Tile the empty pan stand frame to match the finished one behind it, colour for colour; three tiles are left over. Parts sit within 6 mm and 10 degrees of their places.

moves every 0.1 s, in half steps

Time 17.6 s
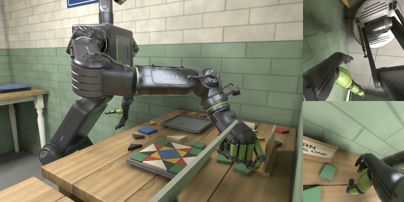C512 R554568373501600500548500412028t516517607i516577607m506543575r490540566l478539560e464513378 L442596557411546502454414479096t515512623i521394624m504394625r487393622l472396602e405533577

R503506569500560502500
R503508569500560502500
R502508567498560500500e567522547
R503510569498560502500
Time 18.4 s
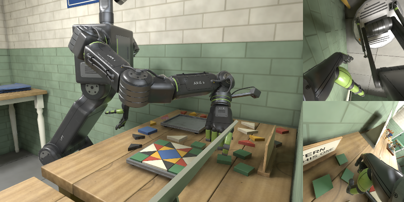C512 R554572399500600500473500404028t516517607i516577607m506543575r490540566l478539560e489523398 L442596557411546502454414479096t515512623i521394624m504394625r487393622l472396602e405533577

R501500512500510502500e514490507
R499500504e504494501
hold
hold
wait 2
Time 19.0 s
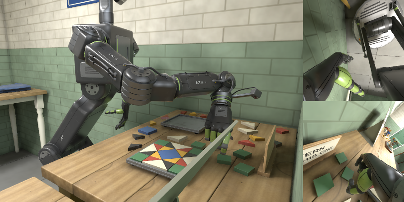C512 R554572400500600500468500405028t516517607i516577607m506543575r490540566l478539560e491521398 L442596557411546502454414479096t515512623i521394624m504394625r487393622l472396602e405533577

R504516501500502500500
R509532502
R507532503
R502524502
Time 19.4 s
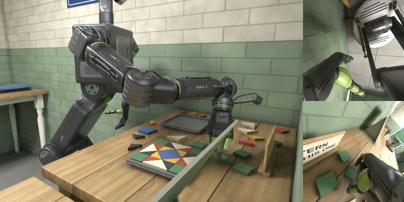C512 R555578401499600500468500405028t516517607i516577607m506543575r490540566l478539560e492523401 L442596557411546502454414479096t515512623i521394624m504394625r487393622l472396602e405533577

R500520500
R500516500502500498500
R500514500
R500510500500500500500
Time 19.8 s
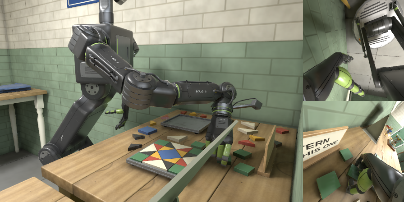C512 R555581400501600500467501405028t516517607i516577607m506543575r490540566l478539560e491525401 L442596557411546502454414479096t515512623i521394624m504394625r487393622l472396602e405533577

R500510502
hold
hold
R500500500
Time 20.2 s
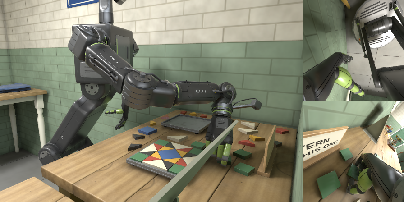C512 R555581401501600500467500405028t516517606i516577607m506543575r490540566l478539560e491525401 L442596557411546502454414479096t515512623i521394624m504394625r487393622l472396602e405533577

R500494500
R500492502i500500501
R500492502t500505500i500495501
Ri500495500
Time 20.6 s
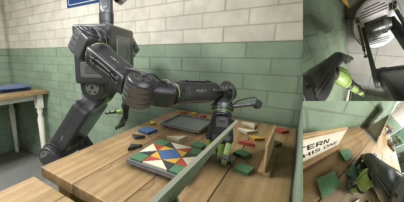C512 R555580401500600500468500405027t516518607i516576608m506543575r490540566l478539560e491525401 L442596557411546502454414479096t515512623i521394624m504394625r487393622l472396602e405533577

Ri501495500
Rt500499499i500499499
Rt500501499i501497498m500500499r500500499l501500499
Rt500504499i501495498m500500497r500500497l501500497
